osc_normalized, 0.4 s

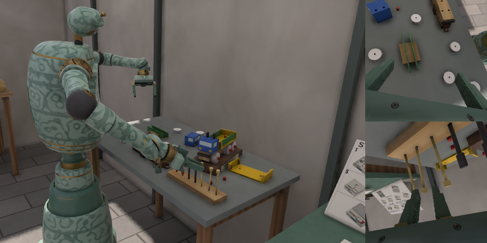R 505 -484 132, 89 2 -45, 1 100 7, 22. L 398 322 225, 0 -64 -77, -100 0 -1, 110. Base. Camera 170 -1510 658, 24 92 -31, 97 -23 4

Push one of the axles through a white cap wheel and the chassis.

[-0.044, -0.015, -0.133, 0.020, -0.219, -0.071, 0.59, 0.000, 0.000, 0.000, 0.000, 0.000, 0.000, -1.00, 0.000, 0.000, 0.000]
